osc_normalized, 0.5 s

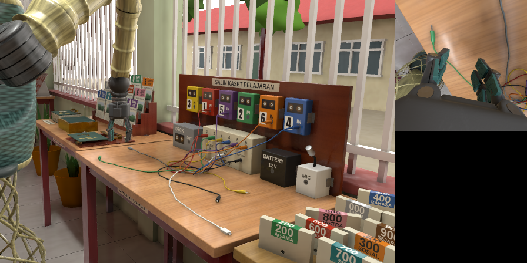R 624 101 107, 0 0 -100, 63 -78 0, 60. Base. Camera -325 -1123 425, 76 63 -18, 64 -76 3

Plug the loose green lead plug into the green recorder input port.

[-0.306, 0.379, -0.255, -0.004, 0.005, 0.273, -0.06, 0.000, 0.000, 0.000]
